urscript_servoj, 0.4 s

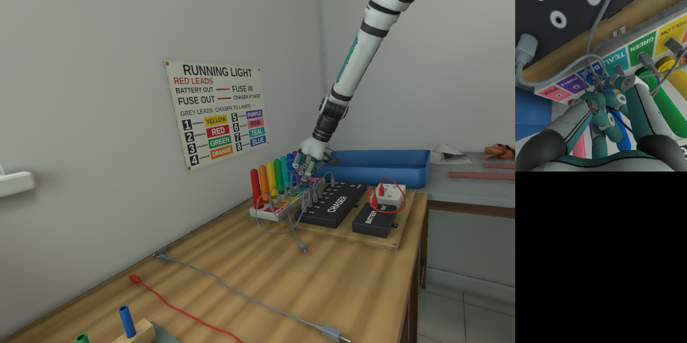R joints 28 48 92 44 22 -75, 689 -264 71, 47 4 -88, 87 14 47, 23, tips 0 31 93, 20 -6 147, 10 -6 122, 7 -16 110, -19 -6 146. Torso joints 659. Base. Camera 308 489 319, 59 -77 -24, -80 -58 -13
servoj([0.4920, 0.8291, 1.6063, 0.7600, 0.3808, -1.3055])
rq_move(217)
set_thumb([0.000, 0.031, 0.093])
set_index([0.020, -0.006, 0.147])
set_middle([0.010, -0.006, 0.122])
set_ring([0.007, -0.016, 0.110])
set_little([-0.019, -0.006, 0.146])
set_torso([0.659])
set_base([0.000, 0.000, 0.0000])

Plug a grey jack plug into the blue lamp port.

servoj([0.4874, 0.8372, 1.5580, 0.6018, 0.4458, -1.1130])
rq_move(216)
set_thumb([0.000, 0.028, 0.100])
set_middle([0.006, -0.009, 0.116])
set_ring([0.013, -0.018, 0.100])
